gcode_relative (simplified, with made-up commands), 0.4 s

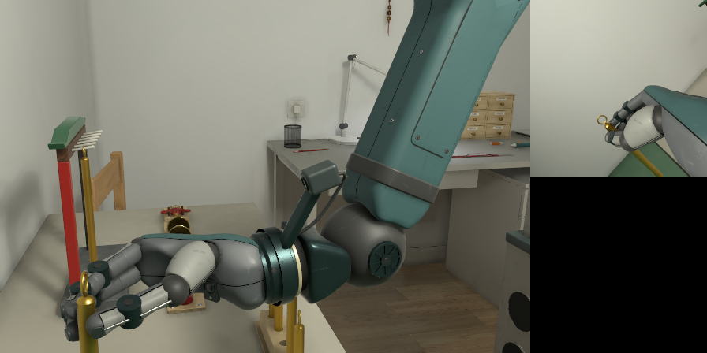R 206 -740 1034, 71 -70 -10, -70 -71 -1, 8, tips 16 35 125, 21 57 126, 4 58 126. Base. Camera 550 -696 1217, -94 21 -25, 22 98 0

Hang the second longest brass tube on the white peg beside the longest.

G91 G1 X0.0 Y0.0 Z0.0 A0.0 B0.0 C0.0 S0.0
M100 (base) -78.6 0.0 0.0
